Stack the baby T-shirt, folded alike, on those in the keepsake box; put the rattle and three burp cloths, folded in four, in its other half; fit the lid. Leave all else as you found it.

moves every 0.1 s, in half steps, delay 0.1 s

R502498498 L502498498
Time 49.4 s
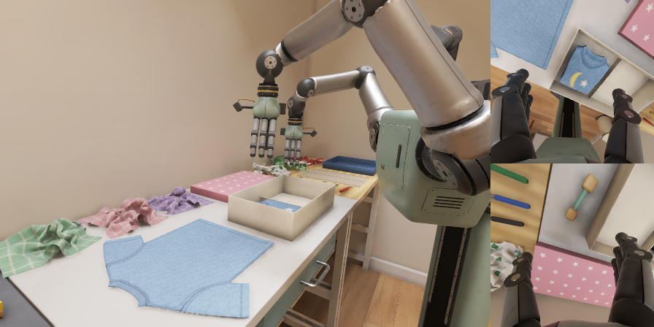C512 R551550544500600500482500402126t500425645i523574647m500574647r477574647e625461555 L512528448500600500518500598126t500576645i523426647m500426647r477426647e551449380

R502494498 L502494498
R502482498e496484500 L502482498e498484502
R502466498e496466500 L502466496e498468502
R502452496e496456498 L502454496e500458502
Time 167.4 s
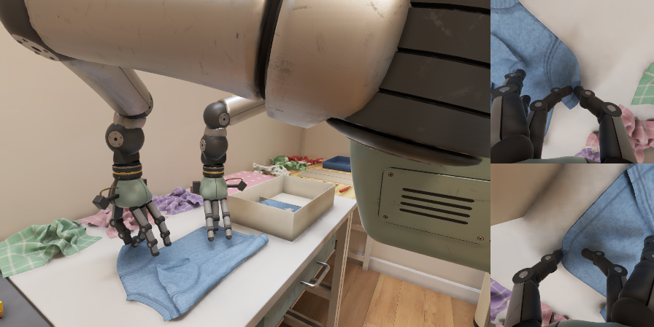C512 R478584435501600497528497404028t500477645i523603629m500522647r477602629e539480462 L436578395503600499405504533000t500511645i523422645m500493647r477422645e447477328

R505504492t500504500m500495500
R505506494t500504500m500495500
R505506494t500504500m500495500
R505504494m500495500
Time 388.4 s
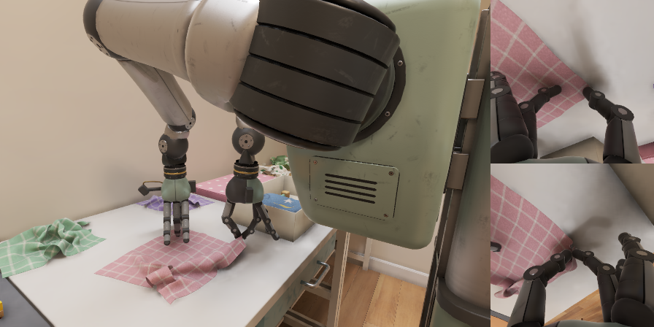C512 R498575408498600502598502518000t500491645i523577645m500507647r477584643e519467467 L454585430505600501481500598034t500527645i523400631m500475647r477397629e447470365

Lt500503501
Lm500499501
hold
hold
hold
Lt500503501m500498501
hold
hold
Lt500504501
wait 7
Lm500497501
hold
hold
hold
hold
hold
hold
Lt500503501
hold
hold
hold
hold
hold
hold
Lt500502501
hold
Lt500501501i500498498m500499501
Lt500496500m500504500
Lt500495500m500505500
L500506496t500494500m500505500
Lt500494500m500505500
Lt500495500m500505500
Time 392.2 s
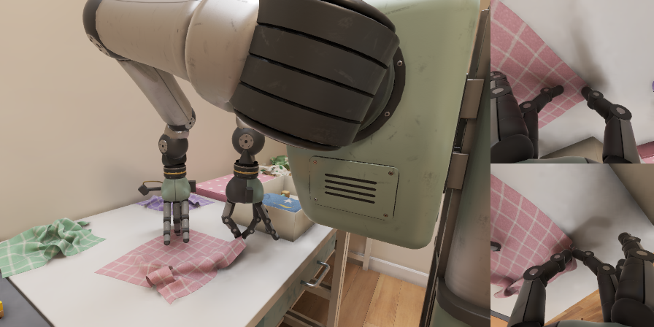C512 R498576409498600502598502518000t500491645i523577645m500507647r477584643e519467467 L454585430505600502481499598026t500523645i523400632m500479646r477397629e447470365

Lt500494500m500505500
Lt500494500m500505500
Lt500494500m500505500
Lt500494500m500505500
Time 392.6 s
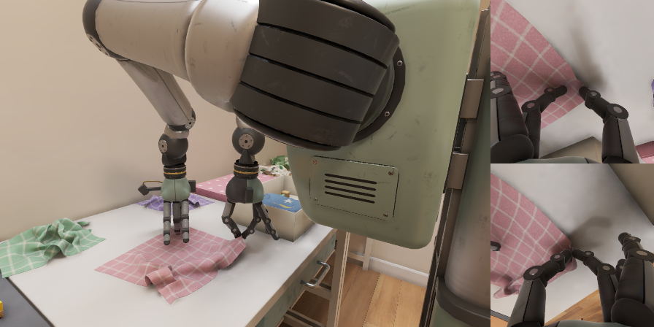C512 R498575409498600502598502518000t500491645i523577645m500507647r477584643e519467467 L454584430505600502481499598017t500519645i523400632m500485647r477397629e447470365

Lt500494500m500505500
Lt500494500m500505500
Lt500494500m500505500
Lt500494500m500505500
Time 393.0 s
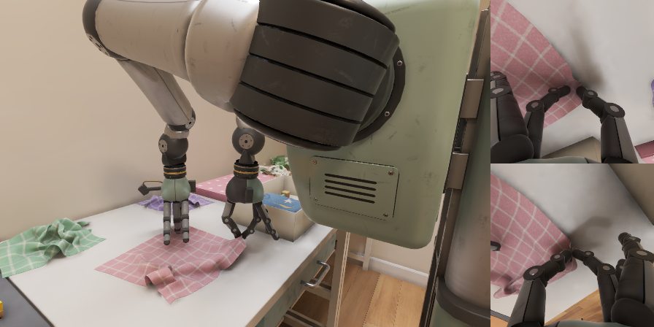C512 R498575409498600502598502518000t500491645i523577645m500507647r477584643e519467467 L454584430505600502481499598007t500515646i523400632m500490647r477397629e447470365

Lt500494500m500505500
L503506494t500493500m500506500
Lt500493499m500506499
Lt500493499m500505499
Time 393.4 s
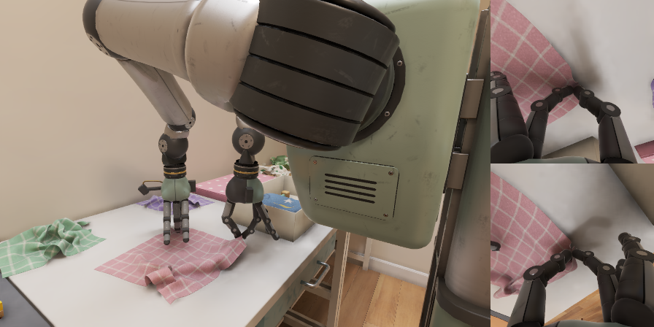C512 R498576408498600502598502518000t500491645i523577645m500507647r477584643e519467467 L454584430505600502481499598000t500510646i523400632m500495647r477397629e447470365

L503506492t500493499
Lt500496498m500505498
Lt500492496i500499499m500511495r500503503
L503506494t500489495i500503502m500516493r500506505
Li500506505m500515493r500506505
Li500506505r500506505
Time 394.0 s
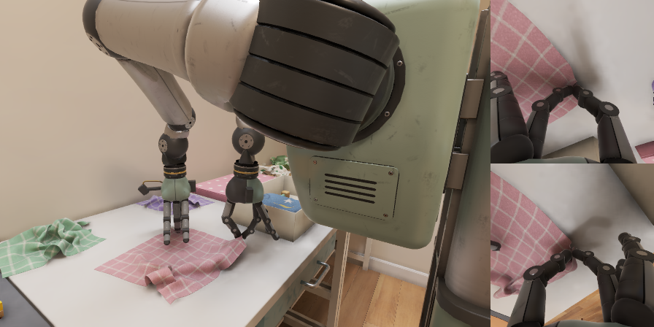C512 R498576408498600502598502518000t500491645i523577645m500507647r477584643e519467467 L454584430505600502481499598000t500508646i523402634m500496647r477400631e447470365

L502506496i500504503r500506505
Li500503502r500507505
Li500503502r500507505
hold
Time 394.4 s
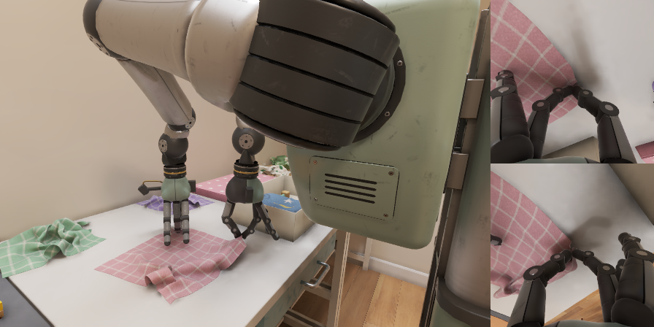C512 R498575408498600502598502518000t500491645i523577645m500507647r477584643e519467467 L454584430505600501481500598000t500508646i523410639m500496647r477409638e447470365

Li500502501r500505503
Li500502501r500503502
Li500502501r500502501
Li500503502r500502501
Li500504502
Lr500502501
Lr500502501
Li500503501r500502501
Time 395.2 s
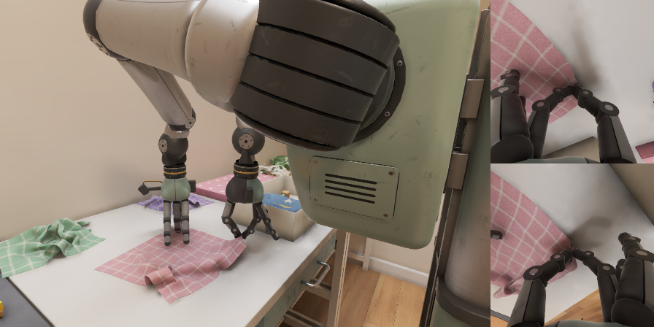C512 R498575408498600502598502518000t500491645i523577645m500507647r477584643e519467467 L454584430505600501481500598000t500508646i523418644m500496647r477417643e447470365

Lr500502501
Li500503501r500502501
Li500503501
Lr500502501
hold
hold
hold
Lr500501500
hold
L502504496r500501500
Lr500502501
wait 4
L502500496
L500494496498504500500
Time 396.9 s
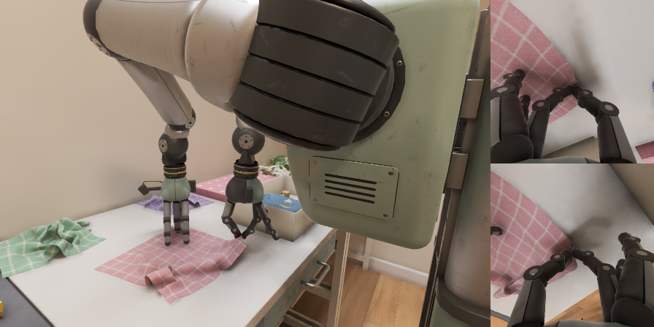C512 R498576408498600502598502518000t500491645i523577645m500507647r477584643e519467467 L454584430505600501481500598000t500508646i523422645m500496648r477422645e447470365

L500484496498506500500
L500476498500508500500
L500480496500512500500
L500488498500514500500
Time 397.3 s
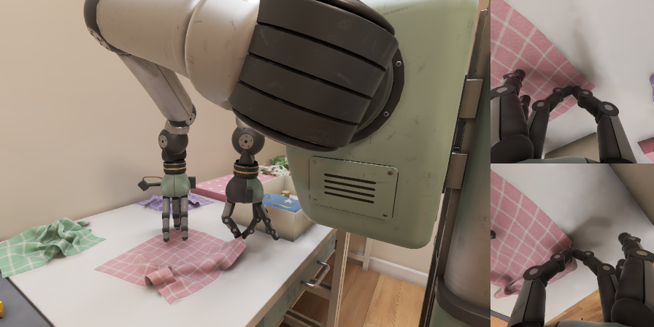C512 R498575409498600502598502518000t500491645i523577645m500507647r477584643e519467467 L454581430505600500486500599000t500508646i523422645m500496648r477422645e448468365

L500494498500514502500
L500494498500514502500t500498499i500498499m500501499r500498499
L500492498500514500500i500488494r500488493
L500492498500516500500t500497499i500483491m500502498r500483490
